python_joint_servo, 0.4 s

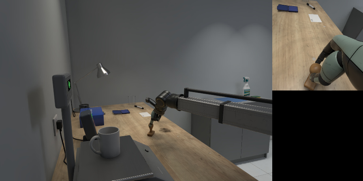R joints -27 92 182 182 -24 -56 72, 871 376 70, 20 34 -92, 86 -50 0, 13, tips 15 26 124, 15 65 125, 7 44 67, -10 41 59. Torso joints 592. Camera -137 729 449, 96 -25 -16, -26 -97 -3
arm.servo_j([-0.476, 1.610, 0.182, 0.182, -0.419, -0.976, 1.262])
arm.gripper.move(0.013)
arm.move_thumb(0.015, 0.026, 0.124)
arm.move_index(0.015, 0.065, 0.125)
arm.move_middle(0.007, 0.044, 0.067)
arm.move_ring(-0.010, 0.041, 0.059)
torso.move(0.592)

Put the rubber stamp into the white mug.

arm.servo_j([-0.475, 1.618, 0.182, 0.182, -0.416, -0.983, 1.258])
arm.gripper.move(0.000)
arm.move_thumb(0.016, 0.041, 0.120)
arm.move_index(0.017, 0.052, 0.121)
arm.move_middle(0.007, 0.045, 0.063)
arm.move_ring(-0.010, 0.042, 0.056)
